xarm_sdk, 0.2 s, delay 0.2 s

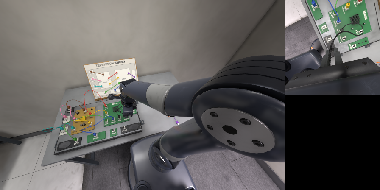R 297 158 211, 1 19 -98, 99 -10 0, 15. Base. Head -15 51. Camera 14 134 722, 61 -16 -78, -26 -97 0
arm.set_servo_cartesian([296.7, 157.7, 210.7, -179.7, -11.1, 84.1])
arm.set_gripper_position(114)
base.move(0.0, 0.0, 0.0)
head.move(-15.0, 50.9)

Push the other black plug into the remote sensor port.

arm.set_servo_cartesian([285.4, 251.5, 168.7, -179.0, -32.6, 88.2])
arm.set_gripper_position(0)
head.move(-14.9, 50.9)
